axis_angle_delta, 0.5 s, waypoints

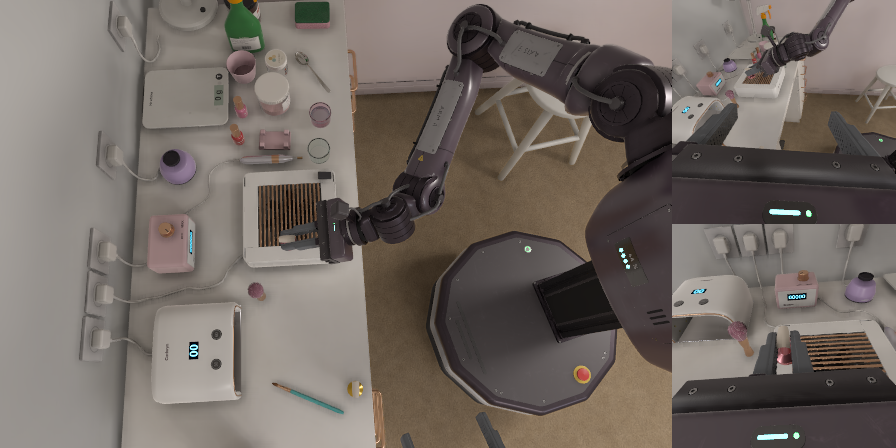R 583 -277 124, 89 -21 -40, -23 -97 0, 15. L 444 108 280, 1 -93 -37, -97 8 -21, 110. Camera 569 -12 1060, -8 -27 -96, -95 30 0

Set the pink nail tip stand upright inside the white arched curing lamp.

right position: 7.5 18.2 -2.8; rotation: -0.21 -0.26 -0.94 1.1; gripper: 1.0
left position: 0.0 0.1 0.0; rotation: -0.36 -0.85 -0.38 0.1
